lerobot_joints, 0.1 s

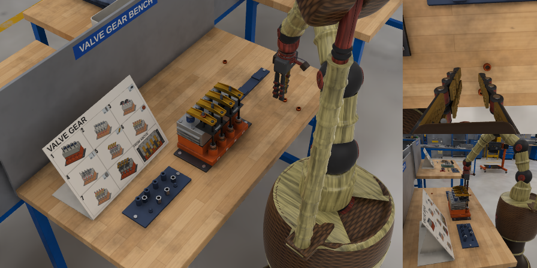R joints 38 17 33 92 1 37 -48, 469 -336 84, 0 1 -100, 16 -99 -1, 33. Torso joints 190. Base. Camera -424 941 1451, 50 -47 -72, -70 -71 -2
{"j1.pos": 37.8, "j2.pos": 17.3, "j3.pos": 32.8, "j4.pos": 92.4, "j5.pos": 1.0, "j6.pos": 37.3, "j7.pos": -47.9, "grip.pos": 25, "t1.pos": 190.5, "forward.pos": 0.0, "left.pos": 0.0, "turn_left.pos": 0.0}

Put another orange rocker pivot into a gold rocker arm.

{"j1.pos": 40.1, "j2.pos": 22.1, "j3.pos": 32.4, "j4.pos": 88.0, "j5.pos": 0.4, "j6.pos": 36.8, "j7.pos": -49.6, "grip.pos": 25, "t1.pos": 190.5, "forward.pos": 0.2, "left.pos": -0.1, "turn_left.pos": 0.0}
